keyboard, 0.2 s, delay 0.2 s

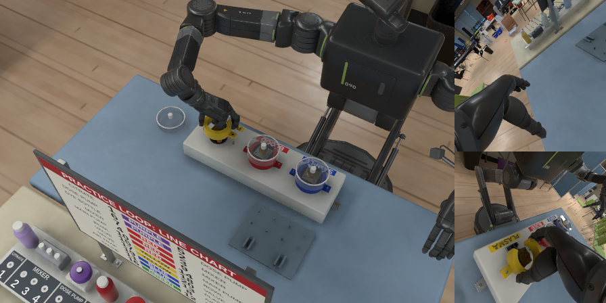R -28 1075 883, 0 100 0, 100 0 -4, 82, tips 16 -2 125, 24 95 126, 6 95 126, -10 42 56, -22 42 51. L 516 1021 493, 0 100 0, 53 0 85, 96, tips 15 12 123, 21 -106 124, 4 -106 125, -13 -107 122, -28 -104 102. Base. Camera 1200, 0 81 59, 100 0 0

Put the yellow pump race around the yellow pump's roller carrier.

R> f1 x15
